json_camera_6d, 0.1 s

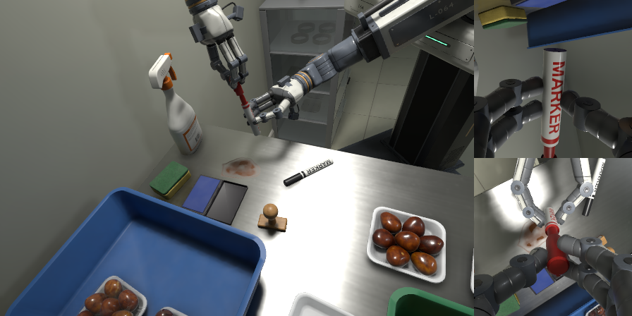R -8 -175 588, 37 79 48, 57 22 -79, 6, tips 0 -11 144, 12 12 146, -12 11 146. L 42 -97 648, -77 59 -26, 52 33 -79, 12, tips 0 14 143, 12 -15 145, -12 -15 145. Camera 545, -18 -65 -74
{"right": {"position": [-0.008, -0.175, 0.588], "rotation": [0.732, -0.572, 0.370, 0.569, 0.217, -0.793], "gripper": 0.006, "thumb": [0.000, -0.011, 0.144], "index": [0.012, 0.012, 0.146], "middle": [-0.012, 0.011, 0.146]}, "left": {"position": [0.042, -0.097, 0.648], "rotation": [0.379, 0.736, 0.561, 0.520, 0.332, -0.787], "gripper": 0.012, "thumb": [0.000, 0.014, 0.143], "index": [0.012, -0.015, 0.145], "middle": [-0.012, -0.015, 0.145]}}

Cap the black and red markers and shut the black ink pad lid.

{"right": {"position": [-0.007, -0.174, 0.590], "rotation": [0.732, -0.572, 0.370, 0.569, 0.217, -0.793], "gripper": 0.000, "thumb": [0.000, 0.009, 0.134], "index": [0.012, -0.006, 0.138], "middle": [-0.012, -0.007, 0.137]}, "left": {"position": [0.042, -0.097, 0.648], "rotation": [0.379, 0.736, 0.561, 0.520, 0.332, -0.787], "gripper": 0.000, "thumb": [0.000, -0.004, 0.135], "index": [0.012, 0.000, 0.139], "middle": [-0.012, 0.000, 0.139]}}
